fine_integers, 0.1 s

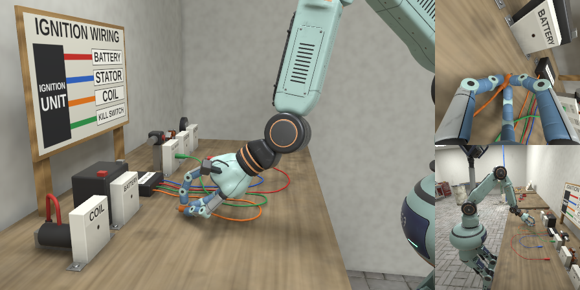R 536 133 24, 76 -8 -64, 23 -89 38, 12, tips 0 -16 145, 11 6 144, -12 8 145. Base. Camera 363 813 317, 16 -96 -23, -99 -17 0
53613,13261,2449,25721,5467,11723,1238,0,-1572,14518,1075,618,14387,-1208,794,14498,0,0,0

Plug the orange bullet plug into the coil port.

53448,13278,3639,25723,5461,11711,1212,0,-1409,14440,1176,655,14438,-1220,600,14485,-4,4,2
